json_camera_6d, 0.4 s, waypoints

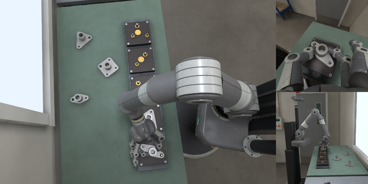R 65 271 965, 34 83 44, -90 42 -9, 31, tips 0 -29 175, 30 95 177, 0 25 178, -30 95 177. Camera 1095, 1 -21 -98
{"arm": {"position": [0.065, 0.271, 0.965], "rotation": [0.260, 0.361, -0.895, -0.903, 0.420, -0.093], "gripper": 0.031, "thumb": [0.000, -0.029, 0.175], "index": [0.030, 0.095, 0.177], "middle": [0.000, 0.025, 0.178], "ring": [-0.030, 0.095, 0.177]}}

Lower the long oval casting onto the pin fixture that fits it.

{"arm": {"position": [0.065, 0.272, 0.973], "rotation": [0.260, 0.362, -0.895, -0.903, 0.419, -0.093], "gripper": 0.016, "thumb": [0.000, -0.009, 0.168], "index": [0.030, 0.094, 0.177], "middle": [0.000, -0.005, 0.165], "ring": [-0.030, 0.095, 0.177]}}
